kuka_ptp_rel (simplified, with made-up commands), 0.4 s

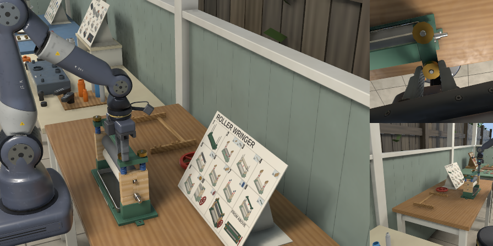R joints 4 8 117 0 55 170, 338 -21 231, 0 0 -100, 11 -99 0, 27. Torso joints 532. Base. Camera 14 -1270 898, 35 84 -41, 92 -39 -1

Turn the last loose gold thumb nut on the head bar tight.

PTP_REL {A1 0.00, A2 0.01, A3 0.00, A4 0.00, A5 0.00, A6 -0.20}
GRIP(41.9)
